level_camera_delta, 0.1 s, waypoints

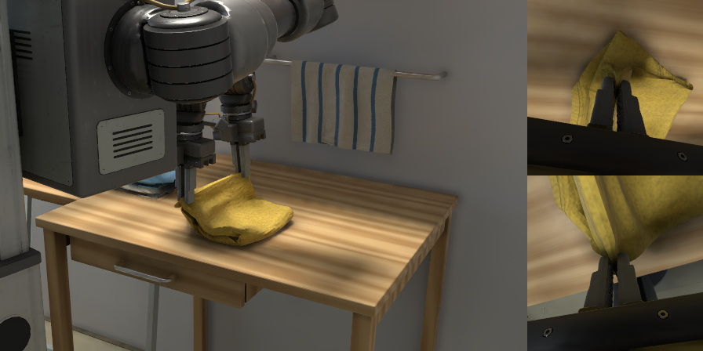R -142 438 1219, -1 100 1, 83 1 -56, 7. L -36 438 1392, 11 99 -4, 82 -11 -56, 6. Base. Camera 524, 1 31 95, 100 -3 0

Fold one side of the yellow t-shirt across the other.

R525471483499500499499 L524471483500500499501 B500500500
